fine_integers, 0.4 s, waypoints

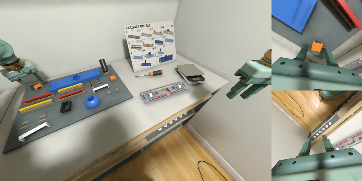R 452 -360 154, -1 -1 -100, 0 100 -1, 40. L 599 612 42, 8 11 -99, -84 54 -1, 54. Base. Head 2 47. Camera 225 3 403, 69 3 -73, 4 -100 0
45177,-35964,15408,16,-31341,141,3997,59865,61235,4189,-14418,26522,882,5376,0,0,0,375,8135

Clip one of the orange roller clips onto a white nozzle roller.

45186,-36002,15403,15,-31342,137,3997,59914,61163,2861,-14387,26455,832,5377,4,-1,0,368,8136
